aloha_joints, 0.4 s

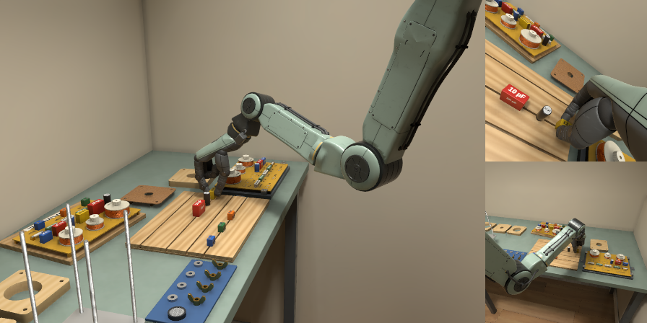R joints 24 14 95 17 -75 -27, 629 -162 39, 0 0 -100, 100 6 0, 0, tips 19 43 149, 21 71 150, 8 53 81, -13 50 72. Torso joints 669. Camera 57 906 503, 39 -87 -30, -91 -41 -1
[0.417, 0.236, 1.654, 0.292, -1.310, -0.469, 0.00, 0.019, 0.043, 0.149, 0.021, 0.071, 0.150, 0.008, 0.053, 0.081, -0.013, 0.050, 0.072, 0.669]

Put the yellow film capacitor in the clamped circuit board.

[0.417, 0.244, 1.690, 0.289, -1.352, -0.456, 0.00, 0.020, 0.053, 0.145, 0.023, 0.062, 0.147, 0.008, 0.054, 0.076, -0.013, 0.051, 0.068, 0.669]
